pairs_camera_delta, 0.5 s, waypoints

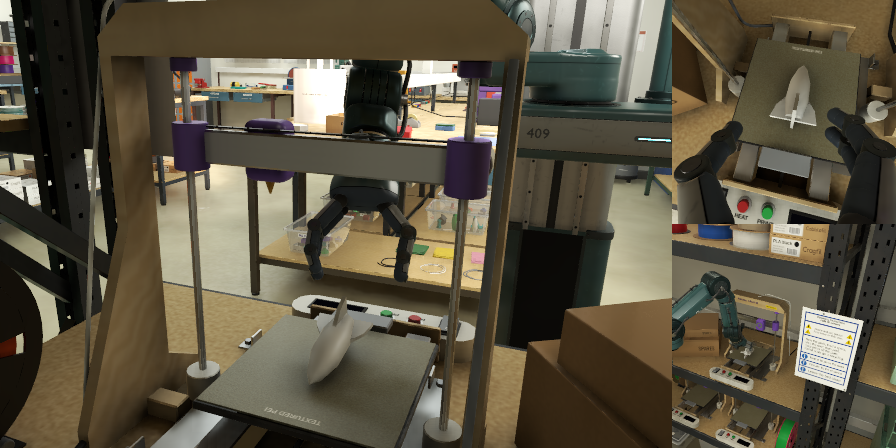R 24 46 554, -9 90 -42, -99 -5 11, 75, tips 0 -45 123, 10 44 123, -10 44 123. Camera 345, 2 -96 -29

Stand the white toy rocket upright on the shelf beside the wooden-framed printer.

position x=-12 y=+28 z=-15 rotation rx=+0.7 ry=+7.6 rz=+2.2 grip=-5 thumb thumb_x=+0 thumb_y=+5 thumb_z=+0 index index_x=+0 index_y=-3 index_z=+0 middle middle_x=+0 middle_y=-3 middle_z=+0
